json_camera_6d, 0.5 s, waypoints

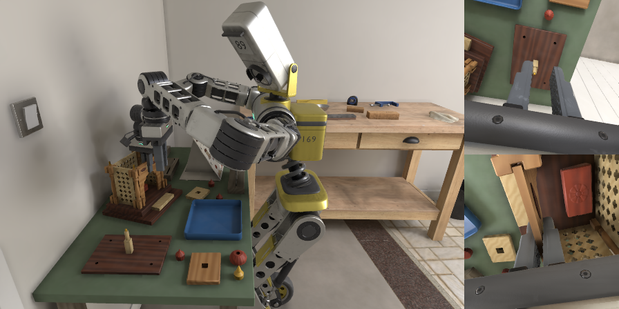R -313 52 1094, 0 92 39, -95 -12 29, 6. L -188 25 782, 0 92 38, -5 38 -92, 22. Base. Camera 633, 0 -92 -39
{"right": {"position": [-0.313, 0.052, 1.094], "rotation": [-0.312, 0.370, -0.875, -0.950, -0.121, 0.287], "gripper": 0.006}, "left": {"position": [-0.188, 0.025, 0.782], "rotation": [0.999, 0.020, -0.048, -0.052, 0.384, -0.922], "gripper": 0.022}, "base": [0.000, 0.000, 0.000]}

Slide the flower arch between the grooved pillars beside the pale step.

{"right": {"position": [-0.313, 0.054, 1.095], "rotation": [-0.312, 0.372, -0.874, -0.950, -0.120, 0.289], "gripper": 0.022}, "left": {"position": [-0.188, 0.025, 0.782], "rotation": [0.998, 0.024, -0.058, -0.063, 0.388, -0.920], "gripper": 0.022}, "base": [0.000, 0.000, 0.000]}
